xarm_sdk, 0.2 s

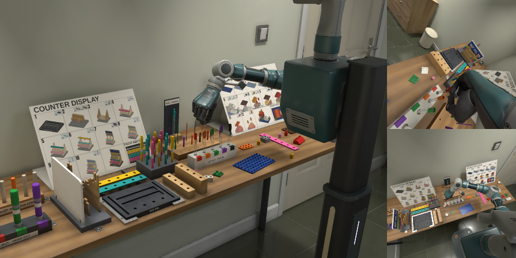R 489 79 170, 11 4 -99, -30 95 0, 0, tips 17 37 106, 19 52 108, 7 44 71, -10 41 62, -21 39 57. Base. Camera -709 1152 785, 71 -60 -37, -64 -77 4
arm.set_servo_cartesian([488.9, 79.1, 170.0, -180.0, 6.9, -162.4])
arm.set_gripper_position(0)
arm.move_thumb(17.3, 37.2, 106.3)
arm.move_index(19.0, 52.4, 108.0)
arm.move_middle(6.7, 43.6, 70.7)
arm.move_ring(-10.0, 40.7, 62.5)
arm.move_little(-21.0, 39.3, 56.6)
base.move(0.0, 0.0, 0.0)

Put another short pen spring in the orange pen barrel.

arm.set_servo_cartesian([488.2, 79.4, 166.8, -180.1, 6.8, -162.4])
arm.move_thumb(17.3, 38.6, 105.7)
arm.move_index(19.2, 50.8, 107.1)
arm.move_middle(6.6, 43.5, 70.6)
arm.move_ring(-10.1, 41.1, 62.9)
arm.move_little(-21.3, 39.2, 57.3)
